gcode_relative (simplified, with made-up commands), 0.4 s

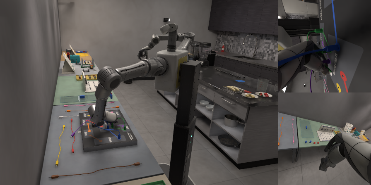R 465 -368 407, 0 7 -100, 100 7 0, 14, tips 16 29 122, 18 72 124, 7 47 80, -11 43 72. L 349 343 52, 45 -64 -62, 85 52 7, 1, tips 18 -37 122, 19 -61 123, 7 -48 71, -11 -45 64. Base. Camera -454 1499 759, 43 -85 -32, -89 -46 4

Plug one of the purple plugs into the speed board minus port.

T1 G91 G1 X0.0 Y0.0 Z0.0 A0.0 B0.0 C0.0 S14.1
T2 G91 G1 X0.0 Y-0.1 Z-0.6 A0.0 B0.0 C0.0 S17.5
T2 M100 (thumb) -1.3 13.9 2.9
T2 M100 (index) -2.5 -13.1 3.0
T2 M100 (middle) 0.0 0.9 4.3
T2 M100 (ring) 0.0 1.1 2.2
